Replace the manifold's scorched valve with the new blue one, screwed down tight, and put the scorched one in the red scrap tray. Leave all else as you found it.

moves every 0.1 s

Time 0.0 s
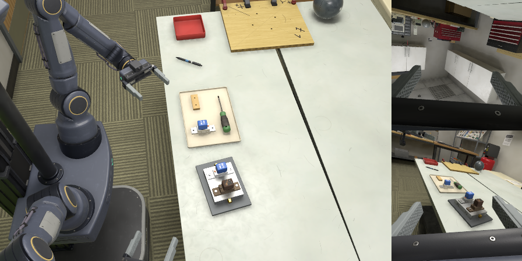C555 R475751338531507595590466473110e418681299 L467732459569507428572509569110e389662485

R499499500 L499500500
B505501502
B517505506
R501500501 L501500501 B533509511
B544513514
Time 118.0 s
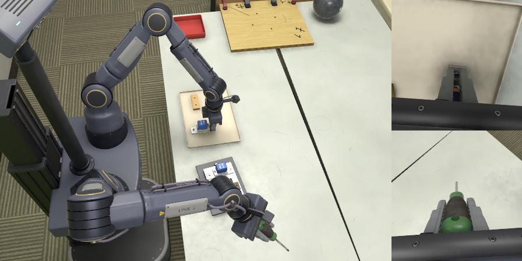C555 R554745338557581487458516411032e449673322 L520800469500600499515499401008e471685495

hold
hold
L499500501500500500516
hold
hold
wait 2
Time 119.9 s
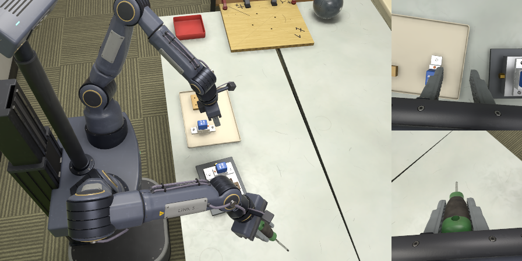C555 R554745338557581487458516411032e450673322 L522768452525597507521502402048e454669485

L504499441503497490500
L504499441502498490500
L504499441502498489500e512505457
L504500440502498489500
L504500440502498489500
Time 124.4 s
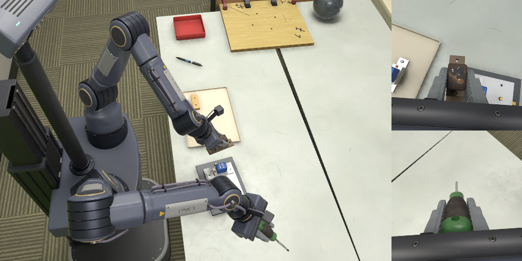C555 R554745338557581487458516411032e449673322 L526765432553581526544500410028e455667459

L488498564500494500500
L488498561500494501500
L489498561500494501500
L489498563500494500500
L489498563500494500500
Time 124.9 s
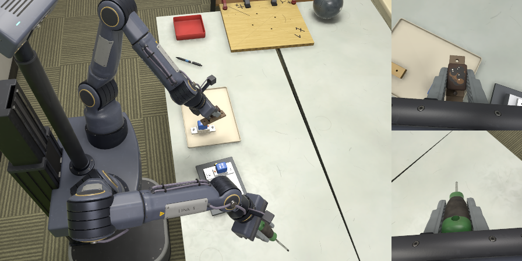C555 R554745338557581487458516411032e449673322 L521764465549582531553500415028e445663475

L488499562500494500500
L488499561500494500500
L488499562500494500500
L489499562500495500500
L489499562501494500500
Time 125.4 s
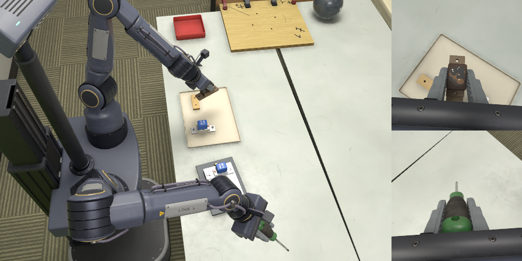C555 R554745338557581487458516411032e449673322 L515765497546582535561499421028e434662488

L489500562501494500500
L489500562500494500500
L488500563500494500500
L488500562501494500500
L488501562501494500500
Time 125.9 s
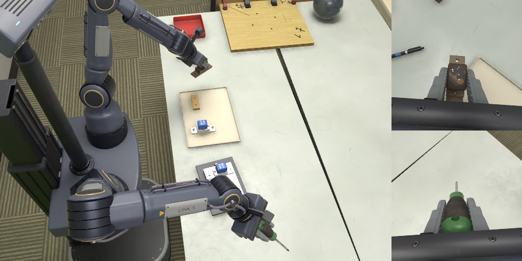C555 R554745338557581487458516411032e450673322 L510765530541582540569500428028e430663494

L489502561500494500500
L488502562500494500500
L488501562501494500500
L488501562501495500500
L489502561501495499500
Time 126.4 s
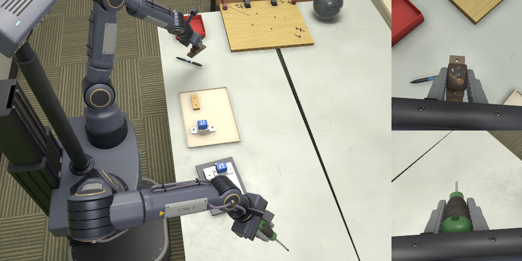C555 R554745338557581487458516411032e449673322 L504767562537582544576501435028e433667502

L489502560501494499500
L489502562501494500500
L489503562501495500500
L488503560501495499500
L488502562501494499500
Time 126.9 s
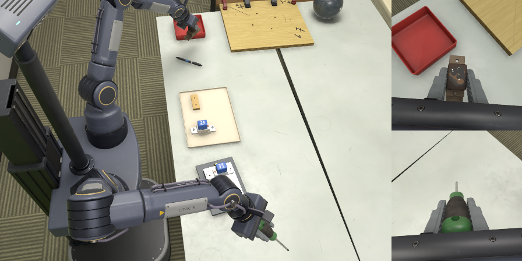C555 R554745338557581487458516411032e449673322 L499769594533581548583500444028e435676517

L489503561501494499500
L489505561501494499500
L489511558501494499500e503537532
L489517555502494499500e505541531
L492525540502494500500e508537524
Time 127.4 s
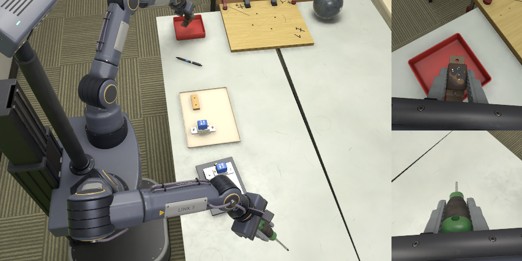C555 R554745338557581487458516411032e449673322 L493776625528580553588500453028e437694533

L496528522501495500500e510528515
L499518507
hold
hold
L500498498
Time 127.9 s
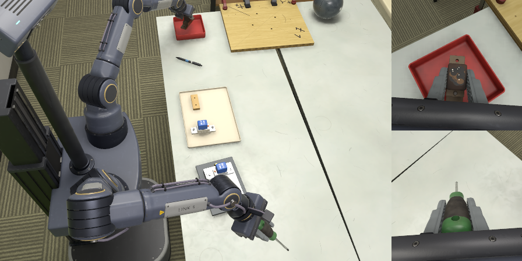C555 R554745338557581487458515411032e450673322 L493783629526580554590500456028e439702537

hold
hold
hold
L500498498
hold
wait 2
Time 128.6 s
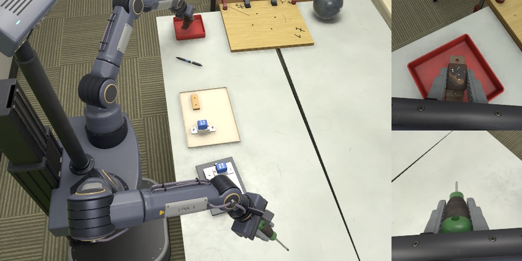C555 R554745338557581487458515411032e450673322 L493783628526580554590500456028e439702537

L499508499501500499500
L499518500502500499500
L498523500
L499518499
L499513499
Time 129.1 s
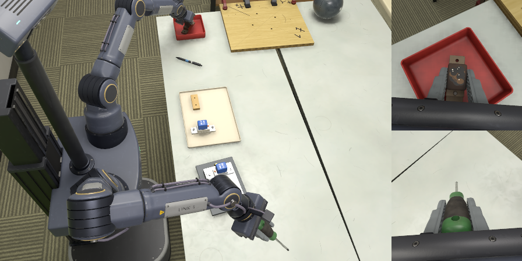C555 R554745338557581487458515411032e450673322 L493791628527579555590500456028e441705539

L499508499
L499503499
hold
hold
L499500500500500500522
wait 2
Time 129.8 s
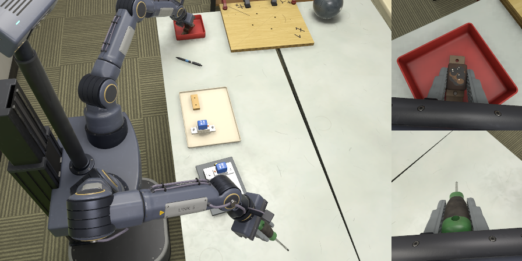C555 R554745338557581487458516411032e450673322 L493794628527579555590500456028e441707539

hold
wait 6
L499498499
hold
hold
hold
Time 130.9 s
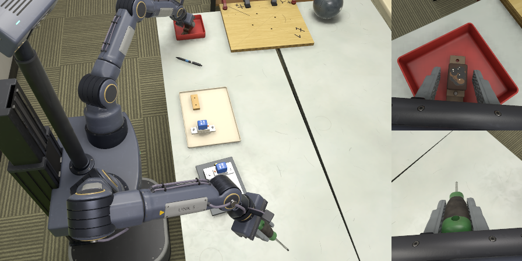C555 R554745338557581487458515411032e450673322 L493794628527579555590501456050e441707539

L497482493
L495464485500501501500
L499450475499503503500
L504451466497506506500
L508456456496509508500
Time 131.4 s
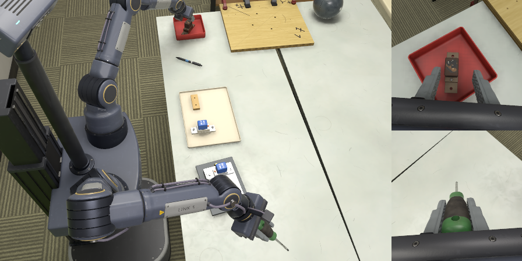C555 R554745338557581487458515411032e450673322 L493777619526581553588504452050e438692531

L508467447495510509500
L507481440495509509500
L507491436496509509500
L507499435496509508500
L506503434495509508500
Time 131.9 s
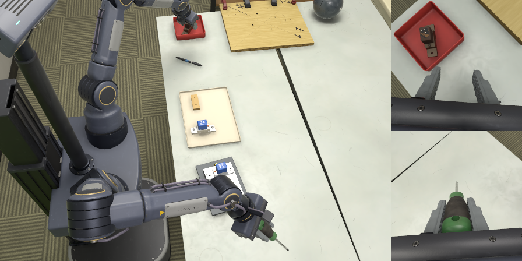C555 R554745338557581487458515411032e450673322 L497768589521588543577512438050e436676517

L506504434495509507500
L506504435495509507500e494489485
L507504434495510507500
L506504436495509507500
L506503435495509506500
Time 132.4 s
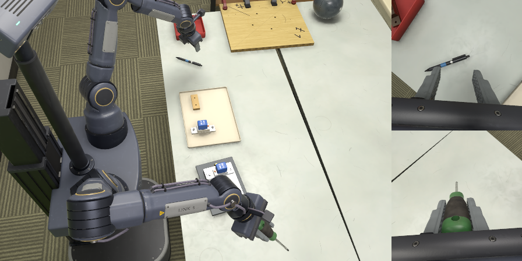C555 R554745338557581487458516411032e450673322 L500770555516593533564516425050e433670508

L506504434494510506500
L506504434494510506500
L506504437495509506500
L506503434494510506500
L506503434494510505500
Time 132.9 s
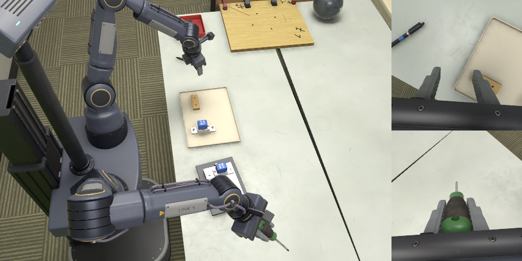C555 R554745338557581487458516411032e450673322 L504772521510597522548514414050e435668503

L506503435494510505500
L506503436494510505500
L506504436494510504500
L506504434494510504500
L506507435493511504500e526508494
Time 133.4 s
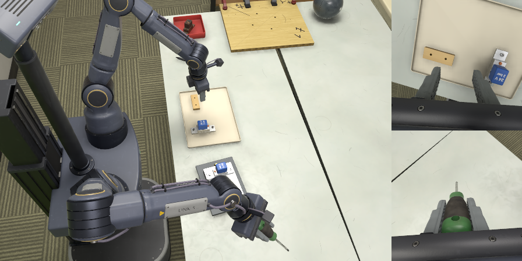C555 R554745338557581487458516411032e449673322 L507774487505599511531509405050e444669499

L505511440493511504500
L503520456494510503500
L502526472495508502500
L501519489496504501500
L500507497
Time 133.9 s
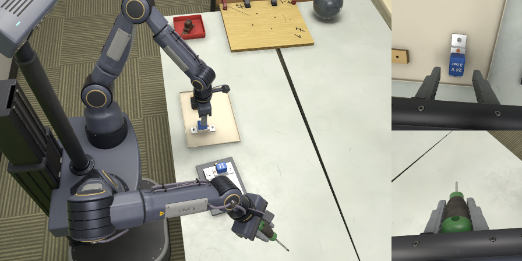C555 R554746338557581487458516411032e449673322 L509784467500600501516501401050e457674496

hold
L499499501500500500500
L499499501
L499502501
L499513501500501500500
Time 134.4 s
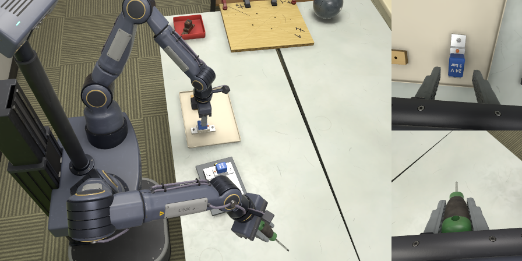C555 R554745338557581487458516411032e449673322 L509784467500600500516500401050e457675497

L499524502
L499528502
L499522501
L499513500
L499504500
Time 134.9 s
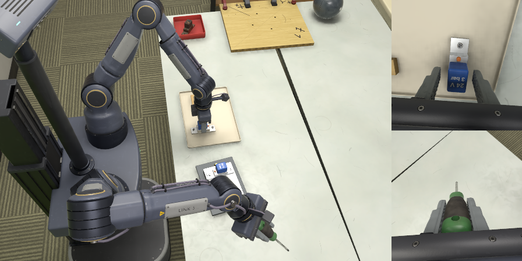C555 R554745338557581487458516411032e449673322 L509795467500600500515500401050e464679496

hold
L499499500500500500460
L499499500500500500460
L499499500499500500460
hold
L499500501500500500460
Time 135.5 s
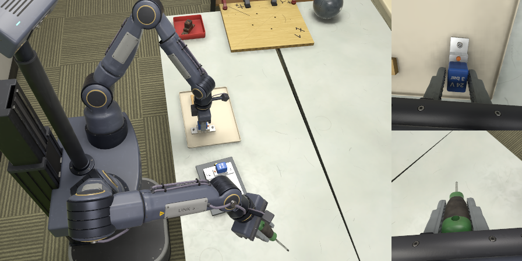C555 R554745338557581487458516411032e449673322 L509795467500600500515500401028e464679496

L499500501500500500472
hold
hold
hold
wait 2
L500482500500507500500
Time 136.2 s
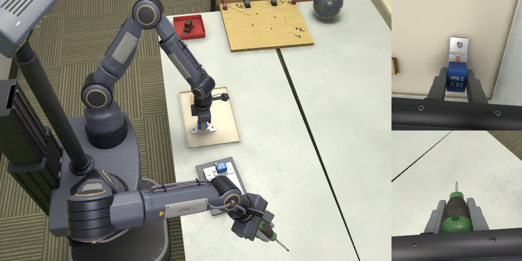C555 R554745338557581487458516411032e449673322 L509795467500600500515500401028e464679496

L500464500500515500500
L500451499500527500500
L499448498500537500500
L502453492500542500500
L505463483500543500500
